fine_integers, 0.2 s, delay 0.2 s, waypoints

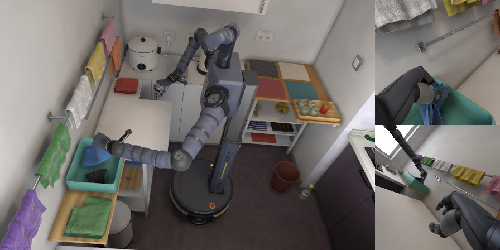R 407 -194 152, 44 55 -71, 44 55 71, 22, tips 15 21 124, 15 72 125, 6 44 74, -10 40 66, -21 39 60. L 649 292 208, 26 -42 -87, -85 33 -41, 0, tips 15 -38 125, 16 -54 126, 7 -45 63, -10 -43 56, -22 -42 51. Base. Camera 257 1202 1370, -4 -69 -73, -99 -4 9
40688,-19393,15184,8930,25370,10484,2167,1496,2109,12426,1542,7180,12544,595,4370,7439,-988,4039,6617,-2149,3908,5975,64925,29217,20828,16225,-25604,7980,0,1532,-3823,12521,1621,-5366,12621,667,-4493,6287,-987,-4311,5602,-2184,-4159,5062,0,0,0

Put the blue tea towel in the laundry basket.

40626,-19348,15139,9022,25340,10341,2191,1508,2087,12427,1525,7192,12545,660,4379,7298,-979,4059,6600,-2084,3911,5995,63188,28914,18506,17093,-24639,6949,0,1825,-6752,11210,2214,-2501,11230,668,-4468,6298,-998,-4333,5594,-2105,-4036,5225,0,0,1
